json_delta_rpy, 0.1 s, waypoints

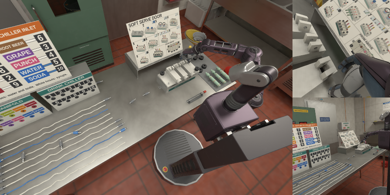R 574 -111 929, 0 0 -100, 78 63 0, 48, tips 15 5 105, 20 66 106, 5 66 105, -9 34 55, -18 33 50. Base. Camera -108 435 1703, 48 -18 -86, -29 -96 4

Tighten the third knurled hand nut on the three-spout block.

{"arm": {"position": {"x": 17.1, "y": -0.8, "z": -0.4}, "rotation": {"roll": 0.1, "pitch": 0.3, "yaw": -0.6}, "grip": 0.44, "thumb": {"thumb_x": -2.4, "thumb_y": 13.4, "thumb_z": -0.5}, "index": {"index_x": 0.0, "index_y": -0.1, "index_z": 0.0}, "middle": {"middle_x": 1.0, "middle_y": 0.3, "middle_z": -0.1}, "ring": {"ring_x": 0.0, "ring_y": -0.1, "ring_z": -0.1}, "little": {"little_x": -0.3, "little_y": 0.1, "little_z": -1.6}}, "base": {"forward": 0.1, "left": 0.1, "turn_left": 0.0}}
